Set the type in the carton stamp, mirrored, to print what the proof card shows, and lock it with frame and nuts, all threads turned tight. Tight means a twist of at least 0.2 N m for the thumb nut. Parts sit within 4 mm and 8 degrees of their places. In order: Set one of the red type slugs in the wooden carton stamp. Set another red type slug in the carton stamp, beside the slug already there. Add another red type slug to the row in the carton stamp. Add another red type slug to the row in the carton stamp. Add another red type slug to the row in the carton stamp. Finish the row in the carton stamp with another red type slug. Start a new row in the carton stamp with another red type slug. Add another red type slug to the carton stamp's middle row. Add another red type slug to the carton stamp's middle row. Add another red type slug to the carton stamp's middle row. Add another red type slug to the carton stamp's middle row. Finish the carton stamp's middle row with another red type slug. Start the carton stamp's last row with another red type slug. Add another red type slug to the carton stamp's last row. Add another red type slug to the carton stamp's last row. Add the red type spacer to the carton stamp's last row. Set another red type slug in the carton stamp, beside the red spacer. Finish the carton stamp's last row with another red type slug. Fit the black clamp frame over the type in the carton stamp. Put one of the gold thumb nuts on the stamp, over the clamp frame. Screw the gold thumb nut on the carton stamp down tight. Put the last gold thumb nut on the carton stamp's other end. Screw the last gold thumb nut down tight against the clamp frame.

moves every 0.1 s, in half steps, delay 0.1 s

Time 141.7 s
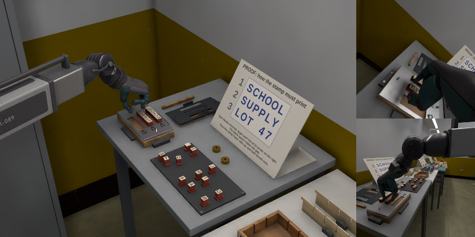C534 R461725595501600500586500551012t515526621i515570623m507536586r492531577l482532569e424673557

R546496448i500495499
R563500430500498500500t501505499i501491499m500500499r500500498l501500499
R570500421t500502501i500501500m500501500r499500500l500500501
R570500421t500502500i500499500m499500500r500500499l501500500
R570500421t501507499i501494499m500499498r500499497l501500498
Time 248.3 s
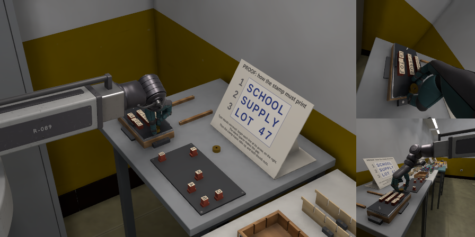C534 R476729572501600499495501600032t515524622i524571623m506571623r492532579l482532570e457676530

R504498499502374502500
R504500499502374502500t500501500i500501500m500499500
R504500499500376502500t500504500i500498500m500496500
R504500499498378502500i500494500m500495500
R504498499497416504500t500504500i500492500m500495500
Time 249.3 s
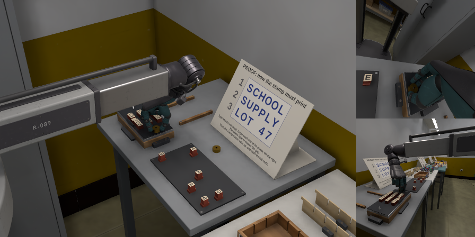C534 R477729571501600500401500517020t515529622i524564623m506566623r492532578l482532570e484676556

R500500500500616500500t503524490r500499496
R500500500502624500500t502523491i499488497m499487495r500499496l502499496
R500500500502626500500t501521492i498490497r500499496l502499496
R500500502502626500500t501520493i498491498m499488496r500499496l501499496
R502500502500624500500t501518493i498493498m500490496r500499496l501499496
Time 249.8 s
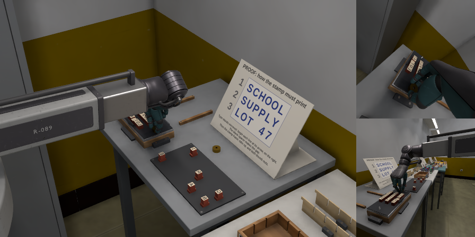C534 R476729571500600499465501594017t516531621i524562622m506564623r492530573l484530564e471676536

R502502502500624498500t501517494m500491497r500499496
R502502502500618498500t500515495i499494499m500492497r500499496l501500498
R502502500500610498500r500499496
R504502501500606498500t501514496r500499496l500501499
R504502501500604498500t501512496i500495498m500492497r500500496l500501499
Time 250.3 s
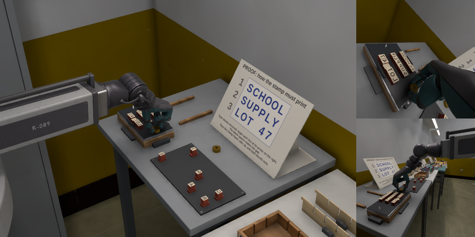C534 R476729572498600499564501577018t515531621i523563623m506565623r492528568l484529559e445676532

R504502501498604498500t501511496m500493497l500501499
R504504501496612497500t501510497i499496499m500494498r500500497l500501499
R506502501496620497500t501512496i499495499m500492497
R506502501498624498500t502517494i498492498m500490496r500501497
R506502499498626500500i499492498m500489496
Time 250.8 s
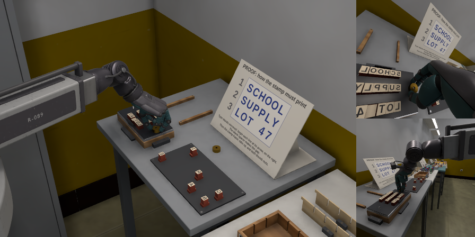C534 R477729572499600501599501487018t515530621i524563623m506565623r492528565l483531557e433676550

R504502499496626501500
R504502499496626501500t502518494
R504502499498624502500
R504500499498616502500t501513496i499495499m499492497
R502500498497574504500t501504499i500499500m500497499r500500499
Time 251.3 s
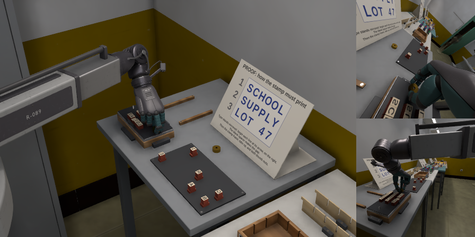C534 R477729572501600501532501405018t515531621i524562622m507565623r493529564l483531557e447676575

R502500500497530504500t500499500i500501500m500501500r500500501
Rr499500500
Rt500499500i500501500r500500499
Rm500500499r500500499
R502500498t501497500i500503500m500502500
Rt501496500i500504500m500504500
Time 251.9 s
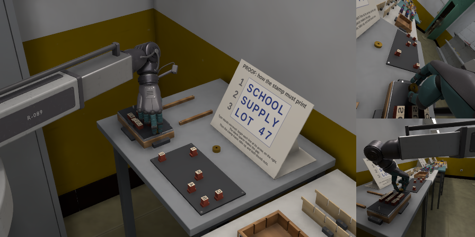C534 R477729572500600500509500400022t514529622i525565623m507567623r493529564l483531557e455676580

hold
Ri500502500r500500503l500500502
Rt500499500i499502500r499499506l500500509
Rt500499500i499502500r499501509l500500506
Rl500501509
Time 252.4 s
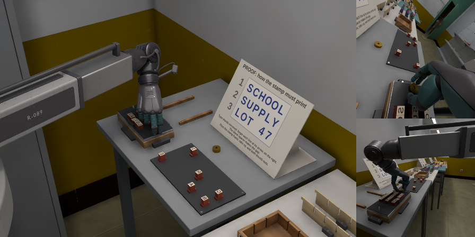C534 R477729572500600500509500400030t515525622i524569623m507571623r493529567l483531560e455676580

Ri500501500
Rr500501503l500501506
R502500498500496500500r500501503l500501502
R502500500500474500500l500501502
R502500500500452500500r499501502l500501502
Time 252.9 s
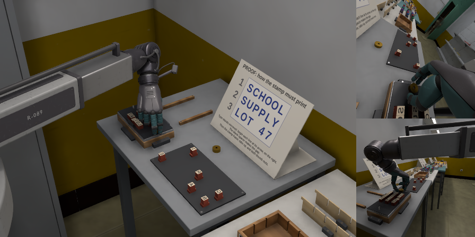C534 R477729572500600500510500401031t515525622i524571623m507571623r492531576l482531569e455676580

R500498500500440498500
R500498498500434498500
R500500500502414498500
R502502500502390500500
R500500498500378500500
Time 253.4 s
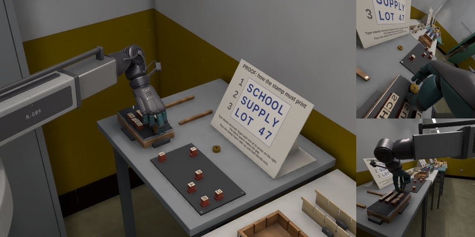C534 R477729572500600500562500422031t515525622i524571623m507571623r491532579l482532570e442676572

R498500498502376498500
R498500498504376499500
R498498498504376499500
R500498498502384498500
R501498496504392499500
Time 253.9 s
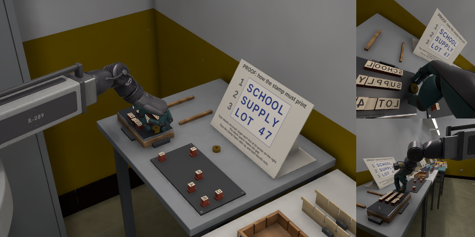C534 R476730573499600499598502521031t515524622i524571623m506571623r491532579l482532570e434676545

R503498496504396499500
R503498496504396501500
R504498499504392501500
R504498499504386503500
R505496497504380503500
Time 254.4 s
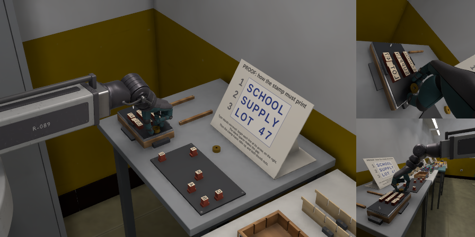C534 R476730572501600499530501596031t515524622i524571623m506571623r491532579l482532570e454676530

R505496497504376503500
R505498497502374502500
R504500499500374502500
R504500499500376502500t500502500i500499500m500497500
R504498499499376504500t500504500i500496500m500495500
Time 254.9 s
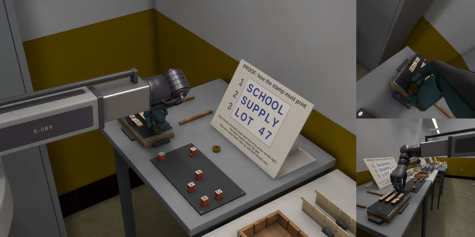C534 R476729571502600500435501576031t515524622i524571623m506571623r491532579l482532570e475676539

R504498499497390504500m500495500
R504498501497434504500t500504500i500496500m500495500
R502500498t500503500i500496500m500496500
R502500498500496502500t500503500i500496500m500499500
R502500498500514500500t501506498i500498499m500496498r500499499
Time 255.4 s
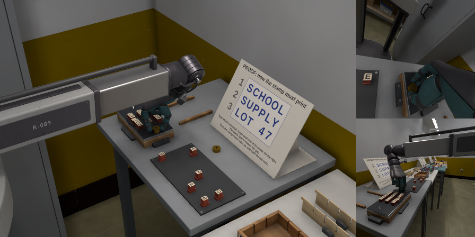C534 R477729571500600500401500513022t515529622i524565623m506565623r491532579l482532570e484676557

R500502500500560500500t502516494i499494498m499491496r501499496l501499497
R500502498500602500500t502517494i498493498m499489496l502499496
R500500498500622500500t502518493i498492498r500499496
R498500500500624500500t502521492i498491498m500488496r500499496l502500496
R500500502502624500500t502523491i499489497m500487495r500499496l501499496
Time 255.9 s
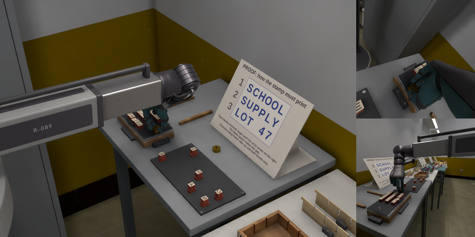C534 R476730571500600499426501567018t516531621i523564622m506564623r492531575l483531567e478676543

R500500502502626500500i499490497m500488495r500499496l501499496
R500502502502626500500t502522491i499492497m499490495r500499496l501499496
R500502502500622498500t502520492i499493498m499491496r500499496l501500496
R502500502500614498500t502519493i499494499r500499496
R502500502500608498500t502520492i499493498m500490496r500499496
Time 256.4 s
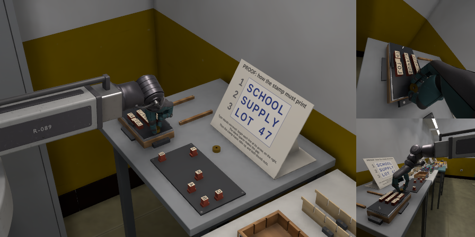C534 R476730572499600499528502596017t515531621i524563622m505564622r492529570l484530560e452676530

R502502502500606498500r500500496l500501498
R504502503500604498500t502518493r500500496
R504502503498608498500
R506502503498616498500t502520492i498492498m500489496r500500497
R506502503498622498500
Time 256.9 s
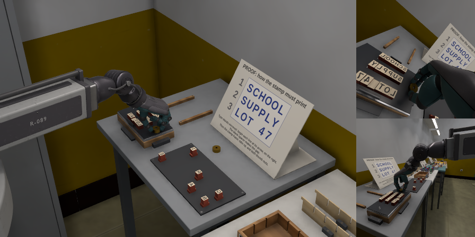C534 R476730572498600500595501532018t515531621i524563622m506564622r492529565l483531557e435676541

R506502501498624498500
R506502501496626499500
R506502501496626501500
R506502501498626502500
R504502499498624502500
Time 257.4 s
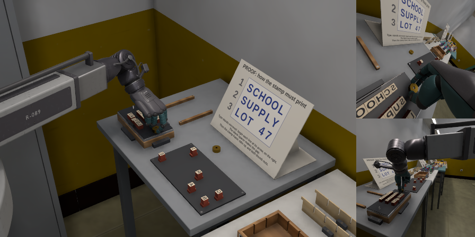C534 R477730572500600501571501430018t514531621i523563622m506564623r492528564l483531556e440676569

R504500499498602502500t502511497i500496499m500494498r500500499
R504500501497556504500t500501500i500499500m500499500r500500499
Rt500499500i500501500m500500499r499500500
Rm500500499r499500500
Rt501499500i500501500r500500499
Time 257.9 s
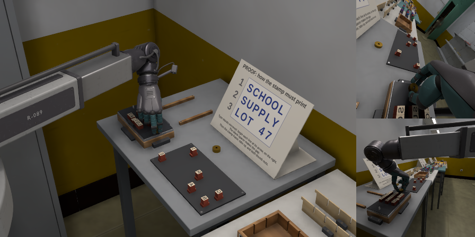C534 R477730572500600500509500400020t513530621i523564622m506566623r492528565l483531556e455677580

R502500498500500500500t501499500m500501500r500500499
Rt500496500i499503500m500503500
Ri499504500m500503500
Ri500503500
Rt501498500i501502500m500502500r500501505l500500506
Ri501502500r500501506l500500505
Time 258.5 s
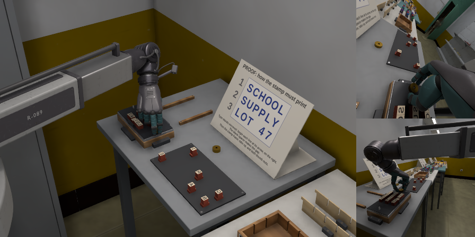C534 R477730572500600500510500400028t513526621i523569622m506570623r492528565l483531556e455677580

Rl499500509
Rt501499501r499501503l499500504
Rr499501503l500500506
Rr499501503l500500505
R502500498500488500500r500501503
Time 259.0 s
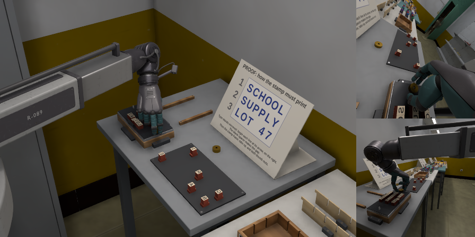C534 R477730572500600500510500400032t515524622i524571622m506571623r491530573l482531566e455677580

R502500500500466500500i500500501r500501503l500501502
R502500500500446500500l501501502
R502498498500438500500r500500502
R500498498500426500500r500500501l500501502
R500500500502404498500
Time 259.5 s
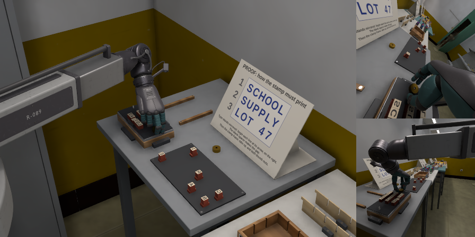C534 R477729572500600500541500409032t515524622i524571623m506571623r491531578l482531569e448677576

R500500500502384498500l500501501
R500500498502376498500
R498500498502376498500
R498500498502376498500
R498498498502380498500
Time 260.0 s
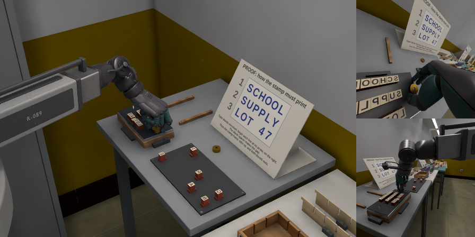C534 R477730573499600499599501486032t515524622i524571623m506571623r491531578l482532570e434676554

R500498498504386499500
R503498496504394501500
R503498496504396501500
R502498498504396501500
R504498499504390501500
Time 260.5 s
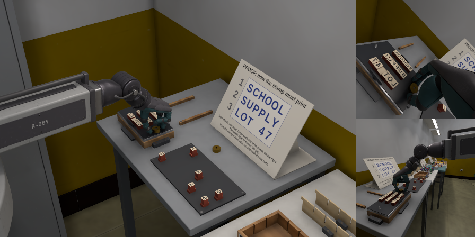C534 R476730572500600498565501576032t515524622i524571623m506571623r491531578l482532570e442676533

R505498497504384503500
R505496497504378503500
R504496499502374502500
R504498499502374502500
R504500499501376504500t500501500i500498500
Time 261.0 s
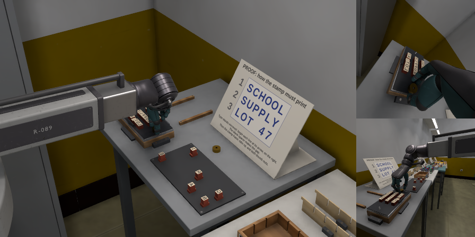C534 R476729571502600499466501594032t515524622i524571623m506571623r491531578l482532570e467676534

R505500497499376504500t500504500i500493500m500497500
R504498499498376502500t500505500i500493500m500496500
R504498499498406502500t500505500m500496500
R504498501497454504500t500505500m500496500
R502500498t500501500i500498500m500498500
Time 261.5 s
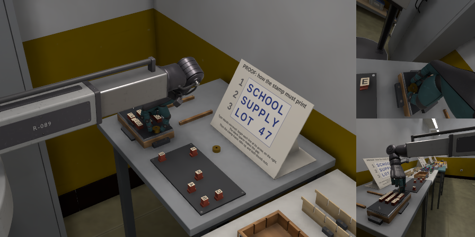C534 R477730571501600501402501518023t515528622i524565623m506568623r491531578l482532570e484676555

Rt501508498i499494499m500497499r500499498l501500499
R502500500500532500500t501515495i499490498m500494498r500499496l501499496
R502500500500580500500t501516494m500493497l502499496
R500500500500612500500i498490498m500493498r500499496l502499496
R498500500502622500500t502514495r500499496l502500496
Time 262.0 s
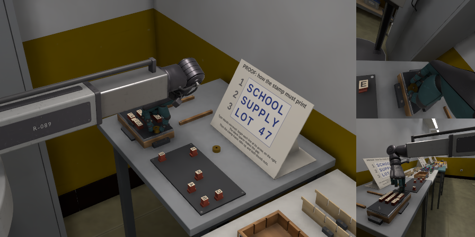C534 R477730571500600499407501538018t515531622i524563623m506565622r492531575l482531567e483677551

R500500500502624500500t503513496i498492498m500494498r500499496l501499496
R500500502502624500500t503512496m500495498r500499496l501499496
R502502502500624500500i499494499m500496499r500499496l500499496
R502502500500624498500t503511497i499495499m500497499r500499496
R502502500500620498500t503510497r500499496l500500498
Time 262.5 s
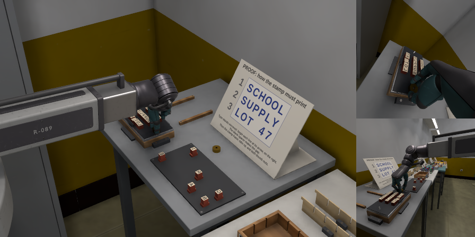C534 R476730572499600499493501600018t514530622i524562623m506564622r492529570l484530561e462676531

R502502500500612498500r500499496l500501498
R504502501500606498500m500497499r500500496
R504502501498602498500
R504502501498602498500
R504502501496610497500
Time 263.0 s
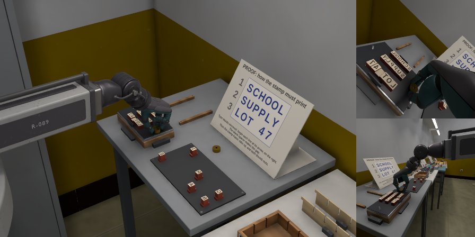C534 R476730572498600500580501559018t515530622i524562623m506565622r492528566l483531557e439676536

R504502501496620497500r500501497
R506502501496624497500
R506502501496624499500
R506502499496624501500
R504502499496626501500
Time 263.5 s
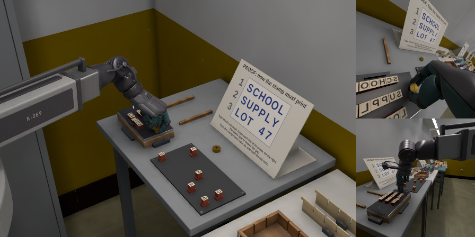C534 R477730572500600501591501459018t515530622i524562623m506565622r492529564l483531557e435676560

R504502499496626501500
R504500499496622501500
R504500499497584504500t501504499i500498500m500499500r500500499
R504500501497536504500t500499500i500501500m500501500r500500501l501500500
Rr499500500l500500499
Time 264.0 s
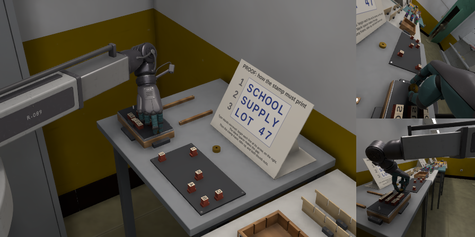C534 R477730572501600501513501401019t514530622i524562623m506566623r492529564l483531557e454677579

Rt501499500i500501500r500500499l499500500
Rt501499500i500501500m500501500r500500499l500500501
Rt501497500i500502500m500502500l500500501
Rt500495500i500510500m500506500r500500503l500500502
Rt500496500i499508500l500500508
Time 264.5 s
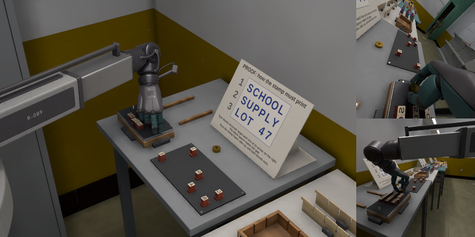C534 R477730572500600500510500400027t514526622i524567623m506569623r492529565l482531557e455677580

Ri499505499m500503500r499501509l500500506
Rm500499500l500501508
Rt501500500i500499500r499501504
Rr500501503l500502504
Rr500501503l500501502
